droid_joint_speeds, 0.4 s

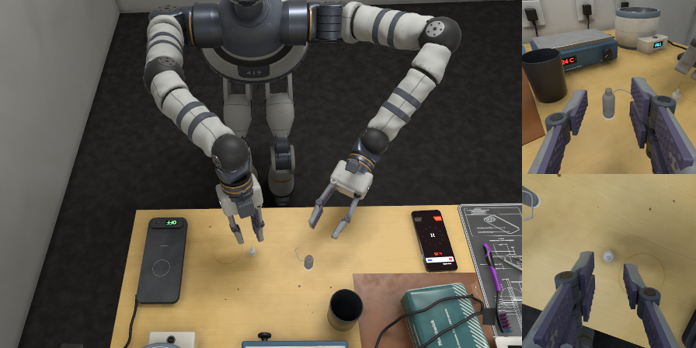R joints 134 -2 72 41 -70 -77 20, 608 -5 86, 24 9 -97, 36 -93 1, 30. L joints 149 50 33 111 -44 25 150, 594 168 91, 82 -52 -25, -54 -84 0, 44. Torso joints 342. Camera 1020 60 936, -55 -4 -83, 0 100 -4

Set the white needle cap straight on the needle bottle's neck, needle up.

[-0.04, -0.02, -0.02, -0.02, -0.01, 0.03, -0.01, 0.75, -0.14, -0.03, 0.08, -0.08, -0.05, 0.03, 0.01, 0.63, 0.000]
